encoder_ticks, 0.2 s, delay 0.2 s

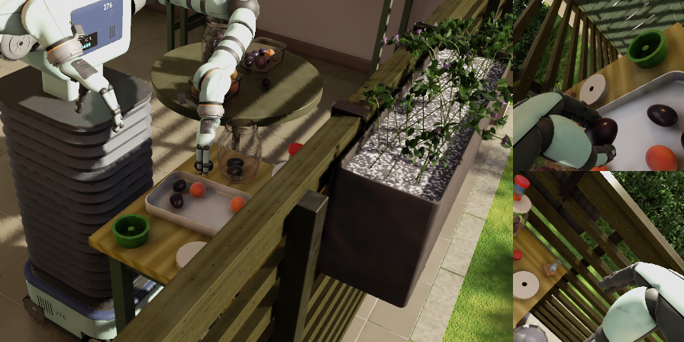R joints -4 114 25 117 116 -72 60, 432 -360 381, 0 0 -100, 100 0 0, 81, tips 13 -10 103, 18 89 104, 3 90 105. L joints 89 31 -90 92 82 -49 41, 474 -60 126, -2 7 -100, -49 87 7, 28, tips 13 -32 104, 18 -72 107, 4 -74 106. Torso joints 270. Base. Camera 1127 -1040 939, -37 73 -58, 86 50 8
2007,3350,2337,3382,3365,1227,2727,81,13,-10,103,18,89,104,3,90,105,3059,2406,1023,3100,2987,1495,2516,28,13,-32,104,18,-72,107,4,-74,106,270,0,0,2048

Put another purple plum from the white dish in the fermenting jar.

2007,3349,2337,3382,3365,1227,2727,81,13,-10,103,18,89,104,3,90,105,3119,2559,1029,3207,3135,1419,2459,13,13,-40,101,18,-67,107,4,-70,106,270,0,0,2048
